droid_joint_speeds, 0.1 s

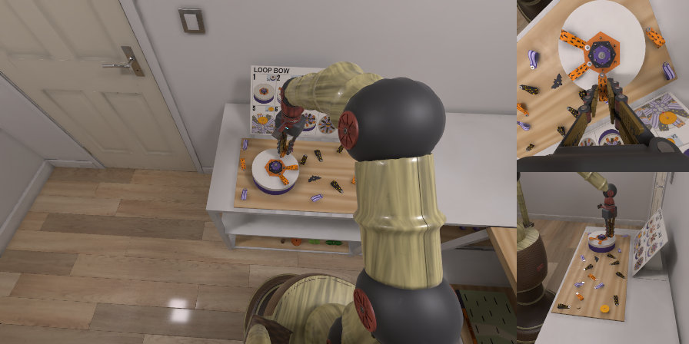R joints -29 21 25 84 0 49 43, 574 296 126, 1 0 -100, 25 97 0, 17. Torso joints 174. Base. Camera 40 219 849, 47 17 -86, 34 -94 0

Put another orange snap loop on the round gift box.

[-0.01, 0.05, 0.05, 0.01, 0.01, -0.09, -0.05, 0.91, 0.000, 0.000, 0.000, 0.00]
